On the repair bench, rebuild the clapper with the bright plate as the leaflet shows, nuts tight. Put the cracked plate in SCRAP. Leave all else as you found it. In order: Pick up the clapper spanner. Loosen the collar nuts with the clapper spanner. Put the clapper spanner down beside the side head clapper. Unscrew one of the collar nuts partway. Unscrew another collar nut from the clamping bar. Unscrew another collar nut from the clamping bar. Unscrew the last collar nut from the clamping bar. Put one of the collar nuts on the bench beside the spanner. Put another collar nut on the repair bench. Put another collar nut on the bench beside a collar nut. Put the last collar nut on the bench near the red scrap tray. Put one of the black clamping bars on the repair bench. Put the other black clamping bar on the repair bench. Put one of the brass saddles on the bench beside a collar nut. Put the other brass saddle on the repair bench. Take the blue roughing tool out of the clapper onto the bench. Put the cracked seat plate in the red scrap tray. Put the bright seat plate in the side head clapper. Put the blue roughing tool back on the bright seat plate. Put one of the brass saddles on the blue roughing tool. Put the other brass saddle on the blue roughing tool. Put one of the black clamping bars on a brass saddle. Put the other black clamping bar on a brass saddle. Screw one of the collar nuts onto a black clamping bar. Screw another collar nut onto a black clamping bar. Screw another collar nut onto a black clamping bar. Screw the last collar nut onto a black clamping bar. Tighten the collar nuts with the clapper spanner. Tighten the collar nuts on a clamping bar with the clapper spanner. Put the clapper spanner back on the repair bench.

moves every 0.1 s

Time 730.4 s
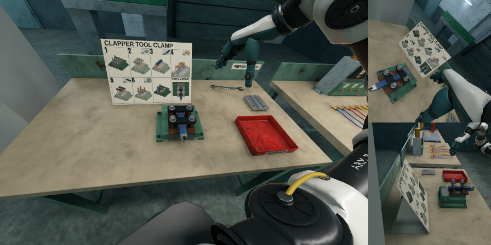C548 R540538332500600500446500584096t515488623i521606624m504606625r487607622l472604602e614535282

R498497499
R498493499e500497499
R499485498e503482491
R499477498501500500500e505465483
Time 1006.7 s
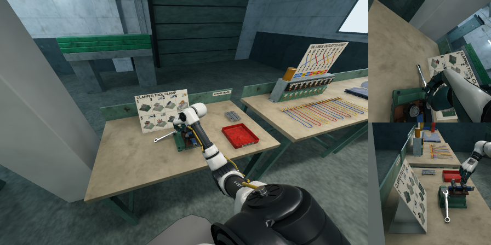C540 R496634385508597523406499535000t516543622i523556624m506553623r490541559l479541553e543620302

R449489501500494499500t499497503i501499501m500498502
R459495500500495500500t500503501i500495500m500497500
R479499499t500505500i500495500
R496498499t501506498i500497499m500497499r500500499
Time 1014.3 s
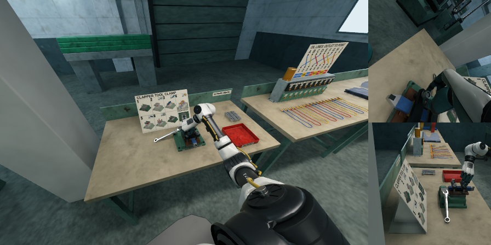C540 R506643384493597523405501469006t515531624i516560626m507545563r490542556l478542551e555612309

R503498500502445501500
R502498500503450501500
R501498500502468501500
hold
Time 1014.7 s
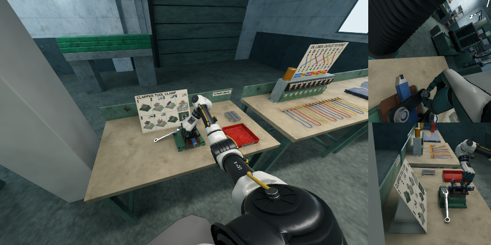C540 R506643384479596518436501423006t516531624i516560626m507545563r490542556l478542551e542603319

R501498499500498499500
hold
Ri502485495r500501500
R500499499499503498500t500507498i501493498
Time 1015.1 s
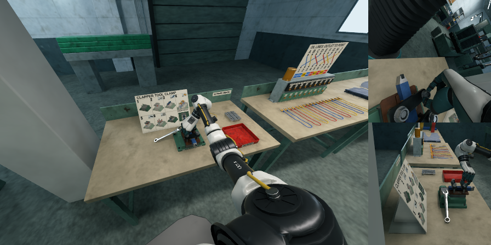C540 R506643385479596518437501422006t516531624i516560626m507545563r490543556l478542551e541602320

R499498499497506497500t500499500i500501500r500499500
R499499499497518497500t500497500i500502500r500499500
R499499499498535498500t500495500i500503500
R500499497499548499500t499494500i499507499m500499503r500499502l500499502
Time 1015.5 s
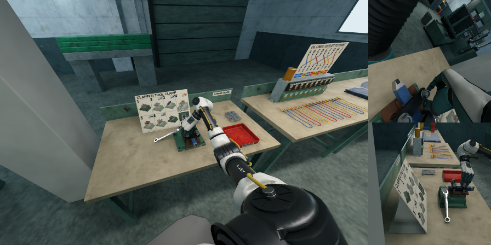C540 R506643385488597520416501446012t516527624i516564626m507545563r490542556l478542551e546606316

R499498496500554500500t499497500i499507499m500500504r500499503l500499503
R497498496499557500500i499504499m500499508r500499507l501498506
R496498498497559501500t500501500m500499507r500499506l501499503
R496498500495559502500t500501500i500499500m500500502l500500502
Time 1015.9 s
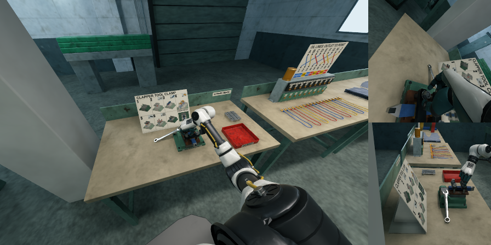C540 R505643384504598520402500520016t515525624i515569625m507543571r490540563l479540556e557616304

R498499502493559503500m499500502r500500502l501499503
R499499502492562505500m499500502r500500502
R500499502492562508500r500500502
R501499501493562511500m500500502l500500502
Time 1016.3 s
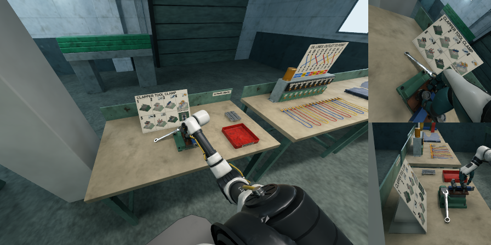C540 R506643385504600503447500585015t515526624i515569625m506543573r490540565l479539559e548624296

R502499500495562513500m500500502
R503499499498562513500
R502499497501562512500
R501499496503562511500
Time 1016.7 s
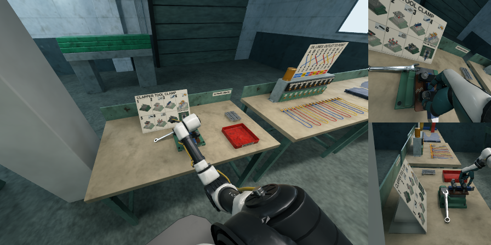C540 R506643385487599504528500596015t515526624i515569625m506543574r490540566l479539560e536628291

R500499496504563509500
R499499496505562506500
R498499497504563503500
R497499497503561501500
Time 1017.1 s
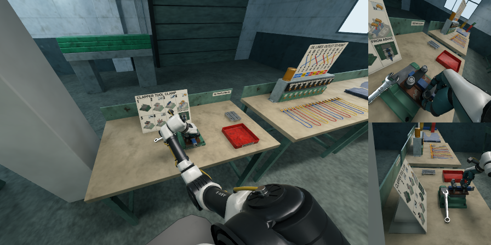C540 R506643385489597521590501544015t515526624i515568625m506543574r490540566l479539560e519625292

R497498497503560501500
R497498497504554502500
R498497497503536501500
hold
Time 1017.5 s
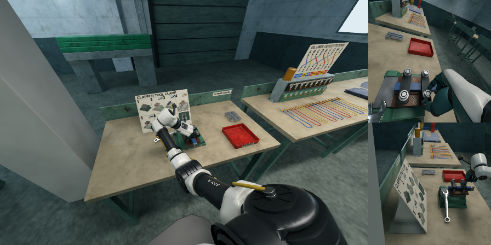C540 R506643384502596528599502484015t515526624i515568625m506543574r490540566l479539560e508614301

hold
hold
hold
Rt500504500i500497500
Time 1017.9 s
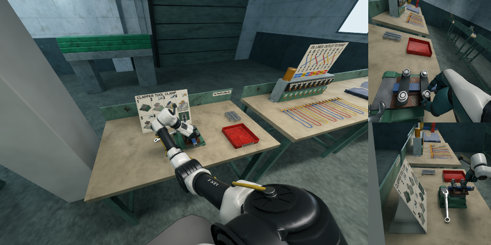C540 R506643384502596528599502484015t515526624i515568625m506543574r490540566l479539560e507614302

R500499499500497500500
R500498499498485499500i500497500
R501498499496472497500t500503500i500497500
R502497499496462497500t500503500i500496500
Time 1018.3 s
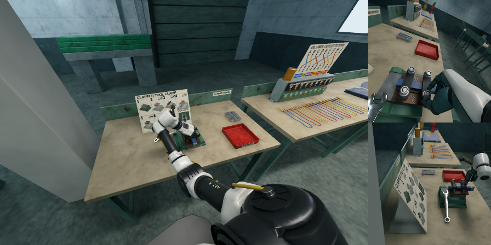C540 R506643384498597525600500508009t516530624i515565625m506543574r490540566l479539560e509617299

R502498499498458499500t499503500
R502498500499456500500t499500500i500499500
R501498500499458499500t500505498i500495498m500500499r500500499l500500499
R501498500499472499500t501511496i501489496m500500497r500500497l500500497
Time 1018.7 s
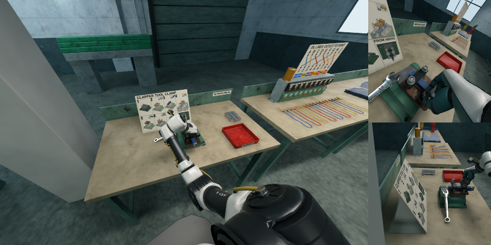C540 R506643385487598518580500561006t515532624i515563625m506543574r490540565l479539559e519625292

Rt502515496i502486496l501500497
Rt502513496i502488496m500500497r500500497
Rt502514496m500500497r500500497l501501497
Ri502488496m500500497
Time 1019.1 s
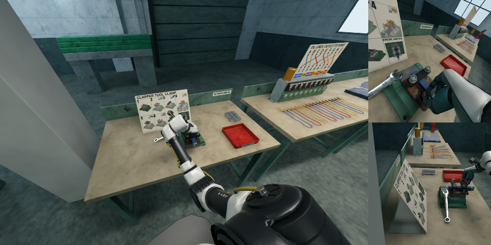C540 R506643385486598517576500564005t515533624i516562624m506543570r490540561l479540555e521626291

Rt501507498i501494498m500500499r500500499l500500499
Rt500499500i500500501m500500502r500500502l500500502
Rt500498500i500502500
Rt500496500i500504500l500500501
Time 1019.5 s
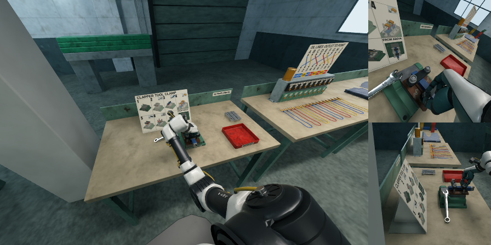C540 R506643385486598517577500564008t515531624i516564625m506543571r490540563l479540557e521626291

Rt500496500i500504500
Rt500496500l500499500
Rt500496500m500500502r500500502l500500501
Ri499502500l500500502
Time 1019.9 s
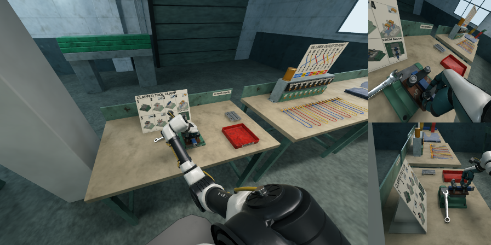C540 R506643385486598517577500564015t515526624i516568625m506543572r491540564l479539557e521626291

Rm500500502l500500502
Rt500498501r500500502
R499495498i500501500m500500501l500500501
R499489498
R499483499
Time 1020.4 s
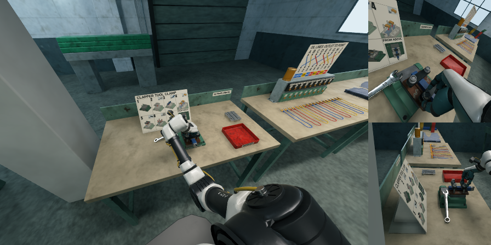C540 R506641384486598517577500564018t514524625i515570625m506543574r491540566l479539559e521626291

R500481499
R500485499
hold
hold
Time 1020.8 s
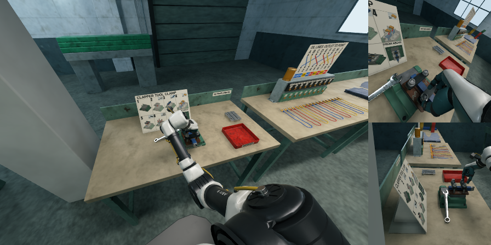C540 R506636385486598517577500564018t514523625i515570625m506543574r491540566l479539559e520625293

R500498498
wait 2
Rt500496500i500506501m500500504
Rt500486502i500515502m499504522
Rt500474501i503526501m498525543
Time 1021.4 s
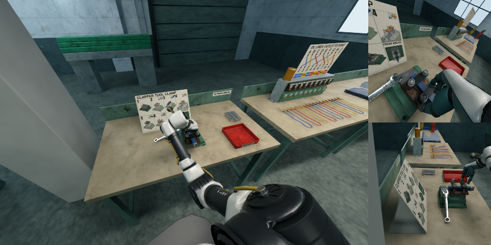C540 R506636384486598517577500564026t514519625i515577627m506543582r491540566l479539559e520625293

Rt501470498i507528498m497553544
Rt501479496i508520497m501556526
Rm502535506
Rm502516500
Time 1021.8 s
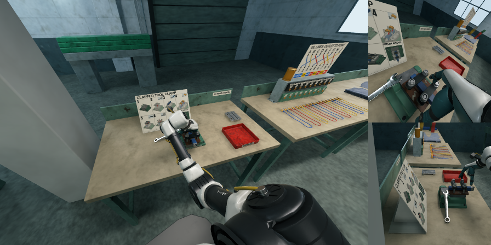C540 R506636384486598517577500564096t515489623i523605625m506602625r491540566l479539559e520625293

Rm501506500
Rt500499500
Rt500501501i500498501m500499500
R499498499500496499500t500518502i500488501m500488500
R499498499501492497500t500517502
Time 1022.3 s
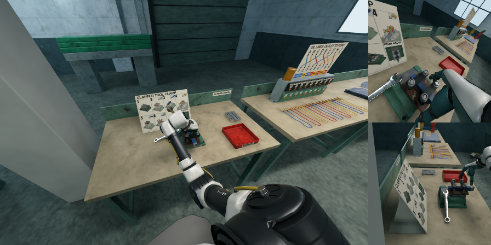C540 R506636384486598517576500564096t515488623i524603625m506605625r491540566l479539559e520625293

R500498499501484495500t500512501i500490500m500488500
R500498499501477494500t500504500i500491499m500488500
R499498499501472493500i500490500m500488500
R499498499501471492500t500501498i500490500m500488500
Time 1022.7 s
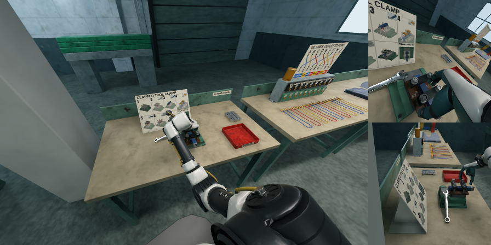C540 R506636385489598514554494584066t515505625i523585625m506585625r491540566l479539559e525627291

R499499498501471492500t500507499i500488500m500488500
R499498499501471492500t500509500i500489500m500489500
R499498499501471492500t500510500i500495500m500495500
R499498499502471492500t500511500i500496500m500497500
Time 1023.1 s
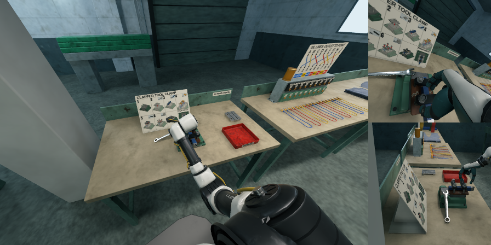C540 R506636385495599512517489598045t515513625i523573626m506572625r491540566l479539559e532628290

R499499498501471492500t500506500i500498500
R499498499501470492500t500509498i500492498m500493498r500500499l500500499
R499498499501470492500t500504500i500499500m500499500r499500500l501500500
R499498499501470493500t501511498i500495499m500495499r500500499l500500499
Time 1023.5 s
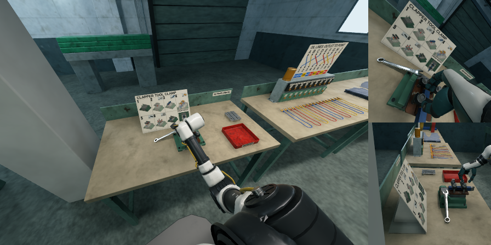C540 R506636385502599513475488596030t515523624i523568625m506568624r490540566l479539559e542628291

R498498498501471493500t500500501i500503501m500503501r500500501l500500501
R499498498501471493500
R499499498501471492500
R499499499501471492500
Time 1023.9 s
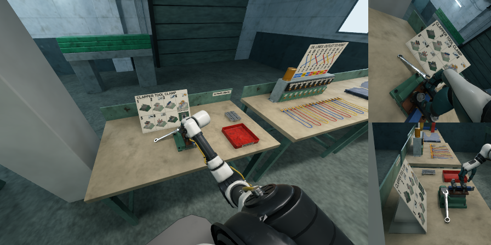C540 R506636384506598516439491579031t515524625i523570626m506570625r490540566l478539560e550625294

R499499499501471492500
R499498499501470492500
R499497499501474494500
R499498498500481495500
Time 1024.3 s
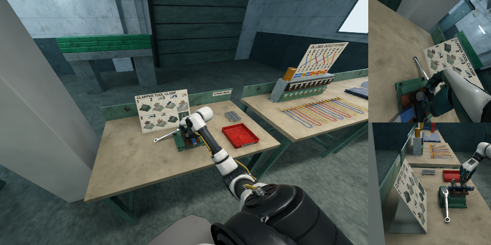C540 R506636385510597521413498549032t515523625i523570626m506571625r490540566l478539560e554621299

R499499498500489497500
hold
hold
R500499499500500500500
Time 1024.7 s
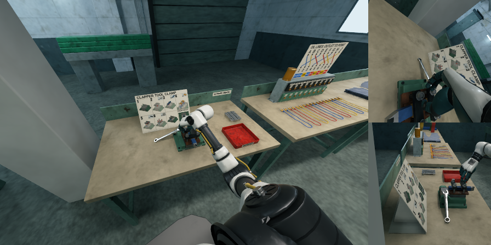C540 R506636385510597522409500540032t515523625i523570626m506571625r490540566l478539560e555620300

R500502499
R500506499
R500511499
R500513499500500501500
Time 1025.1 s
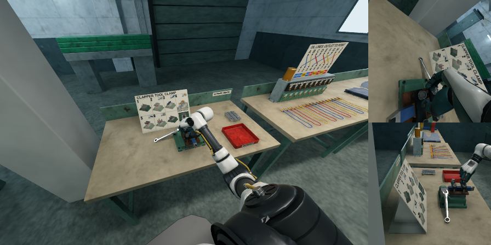C540 R506640385510597522408501540032t515523625i523570626m506571625r490540566l478539560e555620300

R499511499
R499506499
R499502499
hold
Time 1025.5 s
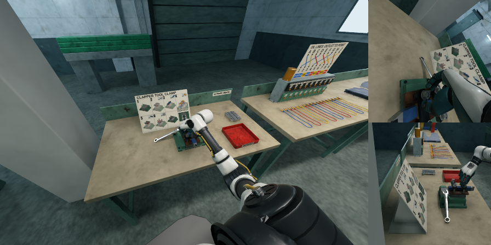C540 R506643385509597522408500540032t515523625i523570626m506571625r490540566l478539560e555621299

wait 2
Rt500506500i500494500m500495500
hold
Rt500506500i500494500m500495500
Rt500505500i500494500m500495500
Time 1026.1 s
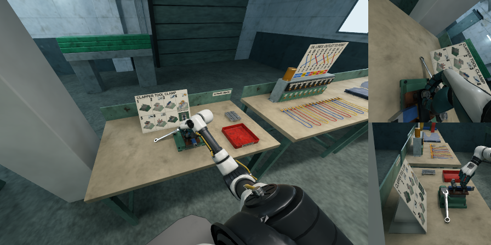C540 R506643385509597522408500540021t515529625i523565626m506566625r490540566l478539560e555621298

Rt500505500i500494500m500495500
Rt500501500i500494500m500495500
Ri500499499m500495500
Rt500500499m500495500
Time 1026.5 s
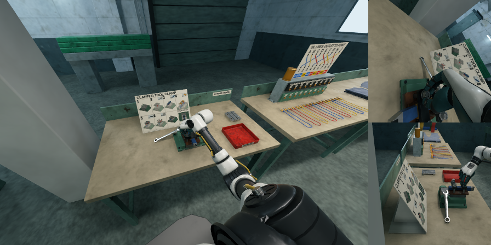C540 R506643385509597522408500540016t515530625i524561626m506561626r490540566l478539560e555621298

Rm500494500
Rm500494500
Rt501507499i500497500m500499499r500500499l500500499
Rt501512497i499496499m500498497r500500497l500500497
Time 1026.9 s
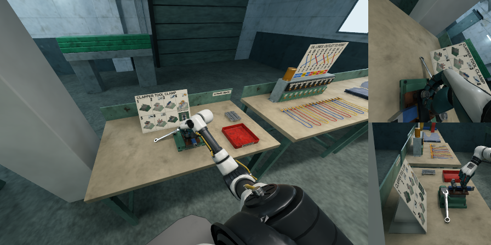C540 R506643385509597522408500540014t515530625i524561625m506556626r490540566l478539560e555621298

Rt501513497i499495499m500497497l501500497
Rt501512497i499494498m500495497r500500497
R499498498t502511497r500500497l501501498
R499497498r500500497l501500498
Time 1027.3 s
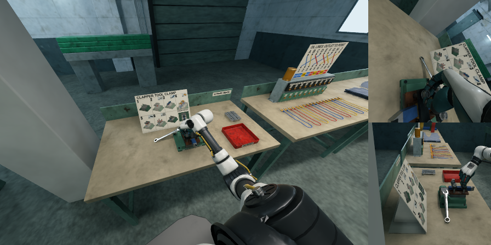C540 R506643385509597522408500540011t514532624i524560625m506557625r490540562l479540556e555621298

R499494498r500500497l500500498
R499491499t503513497r500500497l500500498
R499487499t503514496i498493498m499494498l500500498
R498484499t502511497i499494498m499495498r500501497l500501498
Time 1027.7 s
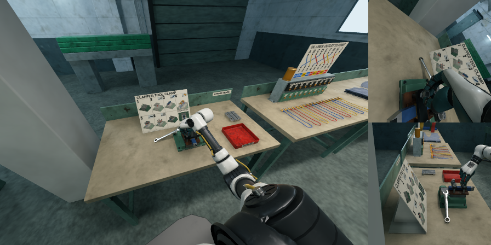C540 R506641385509597522408500540011t515532624i524561626m506556625r491540559l479540553e555620299

R490482499500499500500l500501498
R478483500500497500500m500496498
R464483501500495500500r499501499l500501499
R454482502500495500500
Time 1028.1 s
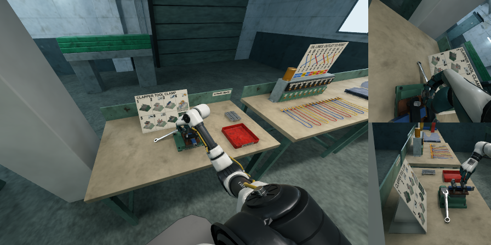C540 R498635385508597522407500537011t515533624i524561625m506556625r490541557l478541552e546620302

R448485502500494499500
R448492501500494499500r500502499
R452506501500494500500
R457522500501495500500
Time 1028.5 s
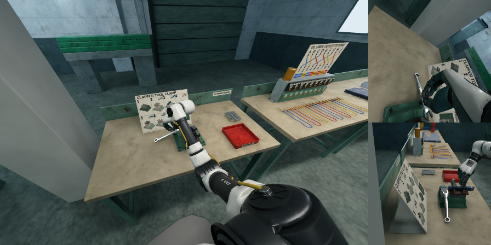C540 R481631386508597522405501530011t515533624i524561625m506556625r490542556l478542551e524618304

R465536500501496500500i498493498
R470544500501496500500t502513496i498492497
R475549500500497501500t502514496i498491497m500495498
R477552500500498501500t502515495
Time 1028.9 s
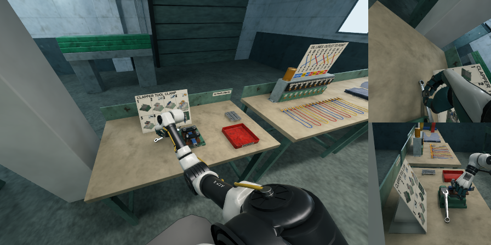C540 R466649387506597523403500524010t515533624i524561625m506556625r490543556l478542551e515618301

R481552499501498500500
R486548499
R492541499501499500500
R497532499
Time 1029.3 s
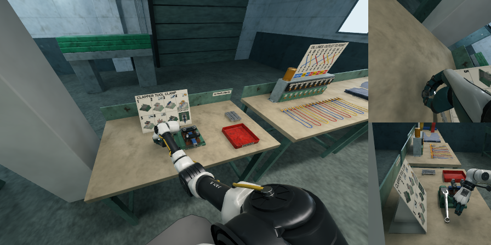C540 R460668387506597523402501522010t515533624i524561625m506556625r490543556l478542551e511617300

R500521499
R500512498
R500505499t502509497i498492497m500497498
hold
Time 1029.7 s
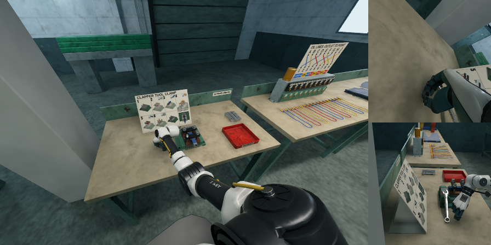C540 R460675387505597523402500522010t515533624i524561625m506556625r490543556l478542551e510616300

Rt502511497
Rt502513497m500497499
Rt502515496i499491498m500496499
Rt502512497i499493498m500497499
